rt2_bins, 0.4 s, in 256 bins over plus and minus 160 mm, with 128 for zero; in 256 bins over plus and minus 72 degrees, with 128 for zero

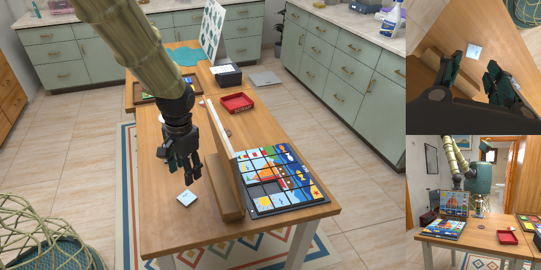R 537 -489 125, -1 0 -100, 3 100 0, 55. Base. Camera 238 -891 653, 53 57 -63, 70 -71 -6

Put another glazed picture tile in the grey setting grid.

0 122 128 74 128 128 129 129 128 128 128
